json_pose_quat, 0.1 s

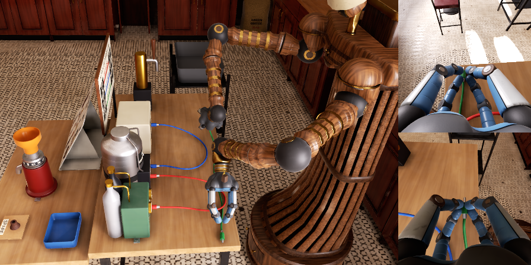R 564 -234 74, 4 -77 -64, -73 41 -54, 16, tips 0 -17 175, 13 0 174, 4 19 176, -18 -5 176. L 587 453 84, 5 76 -64, 74 40 54, 15, tips 0 17 179, 17 0 179, 0 -18 179, -18 0 179. Base. Camera 813 1415 1216, -10 -80 -59, -99 10 4
{"right": {"position": [0.564, -0.234, 0.074], "rotation": [0.152, 0.370, -0.827, 0.395], "gripper": 0.016, "thumb": [0.000, -0.017, 0.175], "index": [0.013, 0.000, 0.174], "middle": [0.004, 0.019, 0.176], "ring": [-0.018, -0.005, 0.176]}, "left": {"position": [0.587, 0.453, 0.084], "rotation": [0.148, -0.377, -0.824, -0.395], "gripper": 0.015, "thumb": [0.000, 0.017, 0.179], "index": [0.017, 0.000, 0.179], "middle": [0.000, -0.018, 0.179], "ring": [-0.018, 0.000, 0.179]}, "base": [0.000, 0.000, 0.000]}

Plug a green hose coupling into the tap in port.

{"right": {"gripper": 0.001, "thumb": [0.000, -0.017, 0.174], "index": [0.013, 0.000, 0.173], "middle": [0.000, 0.012, 0.172], "ring": [-0.012, 0.000, 0.172]}, "left": {"position": [0.587, 0.454, 0.082], "gripper": 0.016, "thumb": [0.000, 0.019, 0.179], "index": [0.019, 0.000, 0.179], "middle": [0.000, -0.019, 0.179], "ring": [-0.019, 0.000, 0.179]}}
